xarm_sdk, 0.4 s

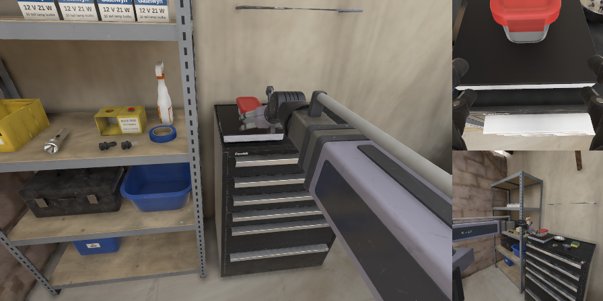R 588 -554 109, 57 -58 -58, -71 -70 1, 118, tips 19 -67 147, 18 67 147, -18 66 147, -18 -67 147. Camera 267 67 436, 51 -67 -55, -79 -62 2
arm.set_servo_cartesian([588.0, -554.3, 108.9, 179.5, -54.7, -44.8])
arm.set_gripper_position(796)
arm.move_thumb(18.5, -67.0, 146.6)
arm.move_index(18.4, 67.2, 146.7)
arm.move_middle(-18.4, 66.4, 147.0)
arm.move_ring(-18.4, -66.8, 146.9)

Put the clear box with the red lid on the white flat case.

finish()
